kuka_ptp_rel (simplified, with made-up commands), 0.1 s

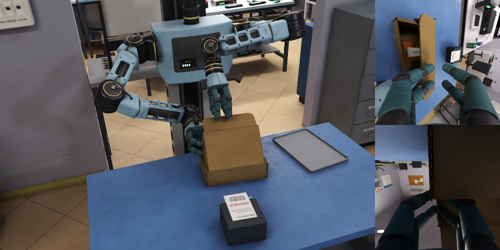R joints 74 33 -116 118 -26 -96 22, 526 -93 827, 100 -3 -2, 3 100 -1, 0, tips 19 -7 130, 19 6 130, -19 7 130, -19 -6 130. L joints 110 17 -98 109 65 -82 -87, 505 -19 927, 67 -3 -74, 74 -4 67, 14, tips 19 17 131, 19 -14 130, -19 -14 130, -19 17 131. Torso joints 550. Base. Camera 1437 -310 1461, -85 16 -50, 22 97 -7

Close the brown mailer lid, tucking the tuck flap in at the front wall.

L: PTP_REL {A1 -0.48, A2 -0.17, A3 -0.44, A4 -0.07, A5 -0.65, A6 0.27, A7 0.34}
L: GRIP(19.8)
L: SET_index({index_x 0.0, index_y -1.4, index_z 0.7})
L: SET_middle({middle_x 0.0, middle_y -1.3, middle_z 0.0})
